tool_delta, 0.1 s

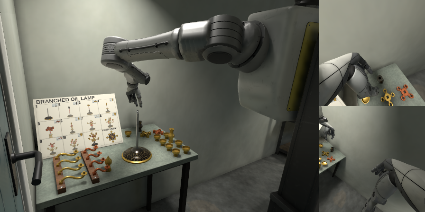R 441 57 1170, 6 100 2, -55 2 83, 104, tips 9 -10 133, 25 112 135, 7 113 135, -11 113 131. L -113 347 1184, 36 93 1, 53 -20 -82, 27, tips 14 -21 134, 16 -81 135, 7 -47 80, -11 -43 71. Base. Camera 543, 1 28 96, 100 -5 0

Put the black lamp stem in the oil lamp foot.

R500500501r500500500 L488486522504509501501t500500500i500500500m500500500r500500500 B500500500
